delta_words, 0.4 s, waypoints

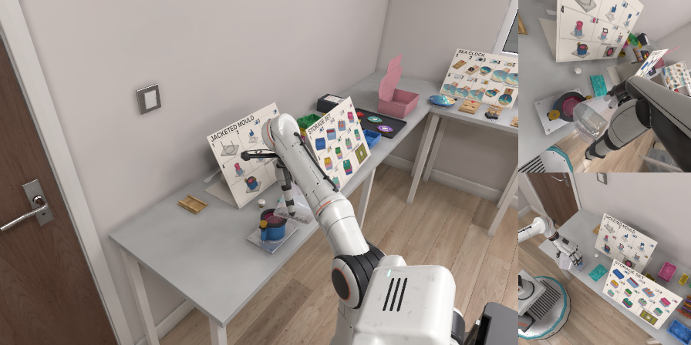R 115 705 900, 21 95 -22, 16 19 97, 116, tips 21 -6 178, 29 138 179, 6 125 179, -17 129 173, -39 131 153. Base. Camera 879, 0 56 83, 100 -1 0

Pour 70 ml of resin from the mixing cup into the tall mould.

R up 1 away 1 tipright 1 close 15t500520503i500492502m500491499r500500500
